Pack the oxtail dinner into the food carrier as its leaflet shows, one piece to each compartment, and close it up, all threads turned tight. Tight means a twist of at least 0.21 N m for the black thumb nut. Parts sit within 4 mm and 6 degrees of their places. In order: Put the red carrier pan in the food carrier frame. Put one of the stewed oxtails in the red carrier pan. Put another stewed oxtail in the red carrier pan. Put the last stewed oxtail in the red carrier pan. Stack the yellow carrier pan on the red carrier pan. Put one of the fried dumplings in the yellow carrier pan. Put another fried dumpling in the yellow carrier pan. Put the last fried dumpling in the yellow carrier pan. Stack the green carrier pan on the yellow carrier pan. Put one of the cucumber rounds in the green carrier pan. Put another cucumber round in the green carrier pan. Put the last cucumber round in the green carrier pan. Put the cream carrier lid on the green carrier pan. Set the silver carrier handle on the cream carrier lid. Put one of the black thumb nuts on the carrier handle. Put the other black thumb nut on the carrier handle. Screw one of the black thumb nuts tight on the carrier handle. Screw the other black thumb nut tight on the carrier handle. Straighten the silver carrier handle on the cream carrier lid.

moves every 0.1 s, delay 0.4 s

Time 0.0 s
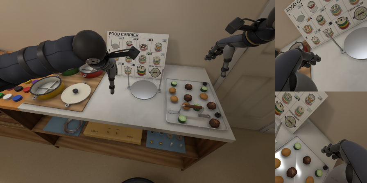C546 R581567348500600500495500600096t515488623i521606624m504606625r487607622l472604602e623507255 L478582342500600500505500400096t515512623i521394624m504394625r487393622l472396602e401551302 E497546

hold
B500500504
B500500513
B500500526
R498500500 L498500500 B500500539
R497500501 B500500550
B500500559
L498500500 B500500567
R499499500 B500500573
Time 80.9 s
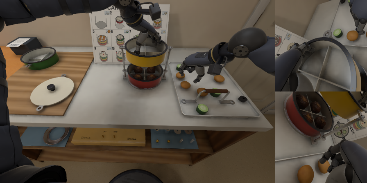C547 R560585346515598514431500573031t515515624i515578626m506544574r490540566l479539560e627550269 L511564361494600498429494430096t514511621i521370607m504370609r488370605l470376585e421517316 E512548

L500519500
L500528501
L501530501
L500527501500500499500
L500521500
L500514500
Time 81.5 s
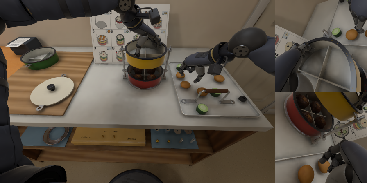C547 R560585346515598514431500573031t515515624i515578626m506544574r490540566l479539560e627550269 L511568361494600498429494430096t514511621i521370607m504370609r487370605l470376585e421519317 E512548

L500509499
L500505499
hold
Lt510546459
hold
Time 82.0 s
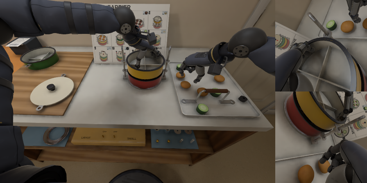C547 R560585346515598514431500573031t515515624i515578626m506544574r490540566l479539560e627550269 L512581361495600497429495430096t514511621i521370607m504370609r487370605l470376585e421523319 E512548

Lt506536477i500504504m497493497r499490493l501504505
L504499504t503519493i500512510m499508508r500507508l502511511e503506504
L507499507t501511497m500511509r500510509l502511511e505514508
L505502506t501507498i500512509m500512509r500512509l501511509e504513507
L503503504t501501499i500511507m500511507r500513508l500505504e503508504
R500500500 Lt500498501i500505503m500505503r500507504l500505503e502503502
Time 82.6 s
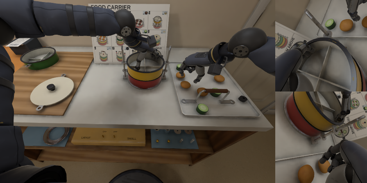C547 R560585346515598514431500573031t515515624i515578626m506544574r490540566l479539560e627550269 L512582361495600497429495430096t514512621i521372609m504372611r487371606l470378588e421523319 E512548

L501499499t500496502i500505503m500504502r500505503
L500492499t500495502i500504502m500503501
L500485500t500481504i499514504m500509502e500500500
L500475501t500499501i500501501m500501501e500501500
L499471500t500493502i500503501m500501500e500500500
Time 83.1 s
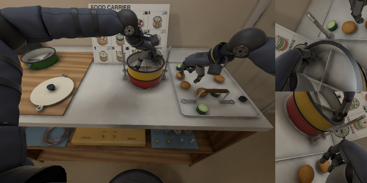C547 R560585346515598514431500573031t515515624i515578626m506544574r490540566l479539560e627551269 L514583364495600497429495430096t515519620i521389621m504388622r488388619l472392599e422528321 E512548

L500480499t500508498i500494498m500496499e501499500
L500493499m500498500
Lm500498500
hold
hold
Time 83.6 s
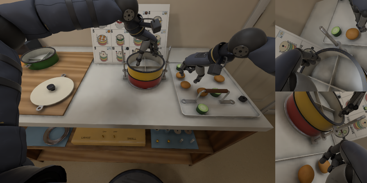C547 R560585346515598514431500573031t515515624i515578626m506544574r490540566l479539560e627551269 L514572364496600498429495430096t515508623i521396624m504393624r488390620l472393600e422528321 E512548

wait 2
L500497500
Re500497500 L500494500e500494500
R500501500e501494499 L500491500e500490500
Re501493499 L500489500e500488500
Re501493499 L500486500e500486500
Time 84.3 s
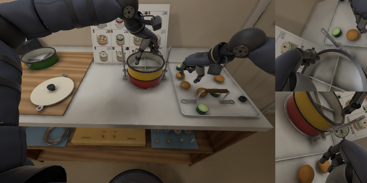C547 R560585346515598514431500573031t515515624i515578626m506544574r490540566l479539560e627550269 L514571363495600497429495430096t515515621i521391622m504391624r488390620l472393600e423527321 E512548

Re501491499 L500483500e500483500
Re501489499 L500482500e500482500
Re501490499 L500481499e500482500
Re501490499 L500480500e500481500
Re500489499 L500479500e500480500
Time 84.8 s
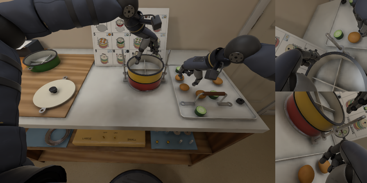C547 R560590346515598514431500573031t515515624i515578626m506544574r490540566l479539560e628553269 L514571364495600497429495430096t515515621i521391622m504391624r488390620l472393600e423527321 E512548

Re500488499 L500479500e500479500
Re500488499 L500479499e500479500
Re500488499 L500480500e500480500
Re500489499 L500481500e499481500
R500499500e500489500 L500483500e499481500
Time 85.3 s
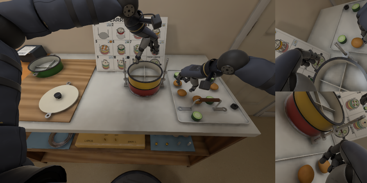C547 R560601346515598514431500573031t515515624i515578626m506544574r490540566l479539560e628557268 L514570364496600497429495430096t515515621i521391622m504391624r488390620l472393600e423527321 E512548

Re499490500 L500486500e499484500
Re500493500 L499488500e499488500
Re500495500 L499491500e499491500
L500493500e500493500
R500499500
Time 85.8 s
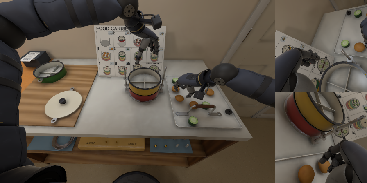C547 R560612346515598514431500573031t515515624i515578626m506544574r490540566l479539560e628562268 L514571364496600497429495430096t515515621i521391622m504391624r488390620l472393600e423527321 E512548

hold
L500499500
hold
hold
hold
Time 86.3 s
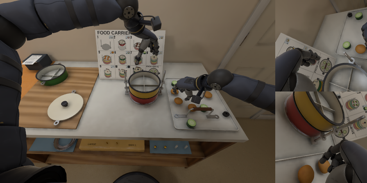C547 R560617346515598514431500573031t515515624i515578626m506544574r490540566l479539560e628564268 L514572364495600497429495430096t515515621i521391622m504391624r488390620l472393600e423527321 E512548

L499499500
L496498502501499500500
L491496506502497501500
L484494510503496502500
L477491514504494503500
L470487518505492504500e489487490
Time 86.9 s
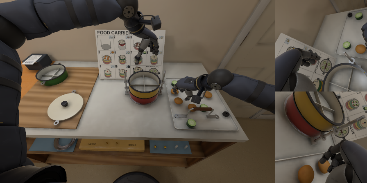C547 R560616346515598514431500573031t515515624i515578626m506544574r490540566l479539560e628564268 L513571364495600498429495430096t515515621i521391622m504391624r488390620l472393600e422527321 E512548

L463484520506490504500e486483486
L456481521507488504500e483484484
L449477522508487505500e481485482
L442474522508485505500e479485479
L434472520508483505500e477486476
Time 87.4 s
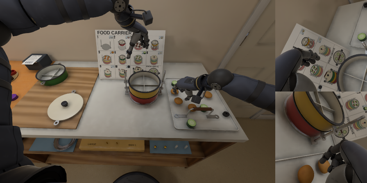C547 R560616346515598514431500573031t515515624i515578626m506544574r490540566l479539560e628564268 L502567371490599504438497422096t515515621i521391622m504391624r488390620l472393600e418524318 E512548

L428470517509482504500e475487473
L422468513509481503500e474489471
L416468507508479503500e473492469
L412470501507478502500e473495467
L410474495507478501500e472499466
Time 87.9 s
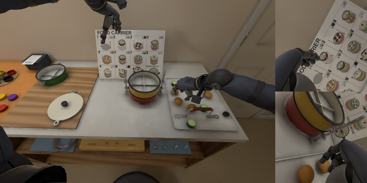C547 R560616346515598514431500573031t515515624i515578626m506544574r490540566l479539560e628564268 L466551384479597515465507407096t515515621i521391622m504391624r488390620l472393600e404514304 E512548

L409479490507478499500e472505466
L409485484506478498500e472510466
L412492479504478497500e474514468
L416500475503478496500e476518470
L422509474503479494500e477523472
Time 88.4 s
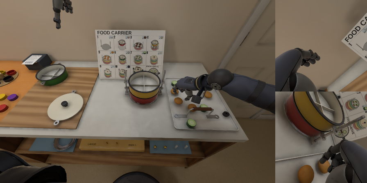C547 R560616346515598514431500573031t515515624i515578626m506544574r490540566l479539560e628564268 L423538385471594518500519402096t515515621i521391622m504391624r488390620l472393600e392513290 E512548

L430517474502481493500e479527476
L439525475500483493500e482530481
L449532478499485493500e485532485
L459536483499486492500e488533490
L469538488498488492500e492531496
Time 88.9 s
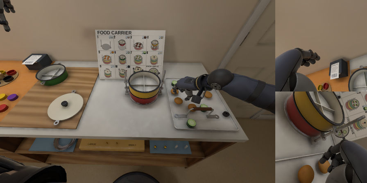C547 R560616346515598514431500573031t515515624i515578626m506544574r490540566l479539560e628564268 L378537373474596515540524411096t515515621i521391622m504391624r488390620l472393600e377522273 E512548

L479540492497490492500e494533500
L488539497497492493500
L497536503498494494500e499529509
L503535506497496494500e502529511
Re501500500 L509530509497497495500e503525515
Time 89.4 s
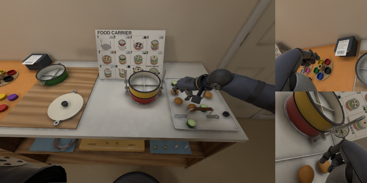C547 R560616346515598514431500573031t515515624i515578626m506544574r490540566l479539560e628564268 L355556364487599508564515424096t515515621i521391622m504391624r488390620l472393600e370540267 E512548

L514525512498498496500e504521516
L518520515499500497500e506518518
L519517516498500498500e507514519
L520512516499500499500
L520508515499501499500
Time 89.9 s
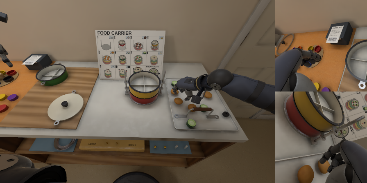C547 R560617346515598514431500573031t515515624i515578626m506544574r490540566l479539560e628564268 L356575366498600503571503430096t515515621i521391622m504391624r488390620l472393600e370556272 E512548

L519505514e508507516
L518502513500501500500e507501515
L516501511500501500500e506502511
L513500509500501500500e506503511
L510499508500501501500e505501509
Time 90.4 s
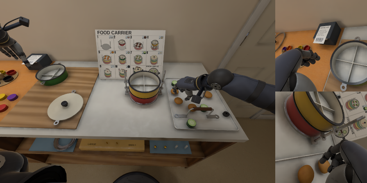C547 R560616346515598514431500573031t515515624i515578626m506544574r490540566l479539560e628564268 L367581375501600500571499429096t515515621i521391622m504391624r488390620l472393600e374564282 E512548

L508499505500501501500
L505499503
L502500501
hold
hold
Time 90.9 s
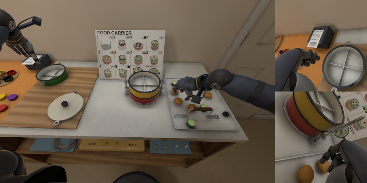C547 R560616346515598514431500573031t515515624i515578626m506544574r490540566l479539560e628564268 L374582380500600500570500428096t515515621i521391622m504391624r488390620l472393600e377565288 E512548

R500507500501500499500t500497500i500504500 L497508505
R500514500 L494518511
R500519499t500497500 L490529519
R500520500 L487535524
R500517500 L486538525
R500512500 L486538525
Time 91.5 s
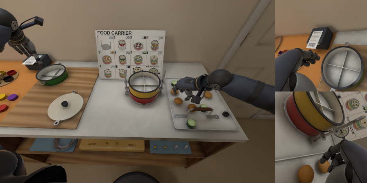C547 R560618346515598515431500573032t515515624i515579626m506544574r490540566l479539560e628565268 L374583381500600500569500428096t515515621i521391622m504391624r488390620l472393600e378565290 E512548

R500506500 L486537524
L488534522
L491525517
L494515511
L497507505
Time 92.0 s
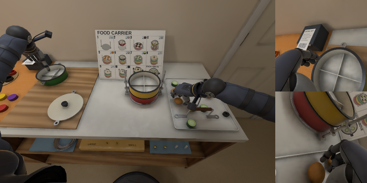C547 R560627346516598515431500573036t515512624i515582626m506544574r490540566l479539560e627569268 L368601393500600499569499428096t515515621i521391622m504391624r488390620l472393600e384572297 E512548

hold
hold
hold
hold
hold
